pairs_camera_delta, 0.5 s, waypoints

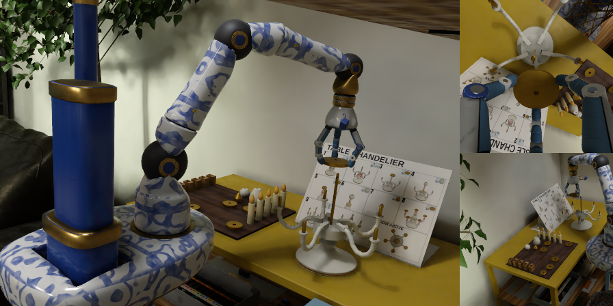R 295 17 1211, -7 97 25, -77 -21 60, 72, tips 0 -44 146, 37 22 146, -38 22 146. Base. Camera 582, 7 -97 -25

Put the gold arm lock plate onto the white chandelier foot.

position x=-2 y=+16 z=-42 rotation rx=-0.2 ry=-1.1 rz=-0.6 grip=-15 thumb thumb_x=+0 thumb_y=+14 thumb_z=-3 index index_x=-17 index_y=-10 index_z=-5 middle middle_x=+17 middle_y=-9 middle_z=-4 | base forward=+0 left=+0 turn_left=+0.0
